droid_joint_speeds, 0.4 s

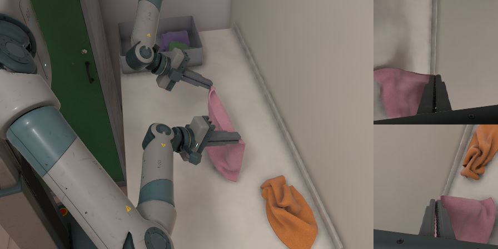R joints 40 56 -82 129 -20 -66 -2, 591 -233 224, 90 12 -42, -42 -6 -91, 5. L joints 82 15 -124 122 10 -90 -139, 595 14 230, 82 -11 -56, 57 10 82, 3. Torso joints 937. Base. Camera 258 -855 1029, 20 65 -73, 95 -30 -1

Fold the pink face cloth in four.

[0.16, -0.22, -0.02, -0.59, 0.49, 0.34, -0.17, 0.95, -0.15, -0.04, -0.07, -0.61, -0.09, 0.52, 0.00, 1.00, 0.000, 0.000, 0.000, 0.000]
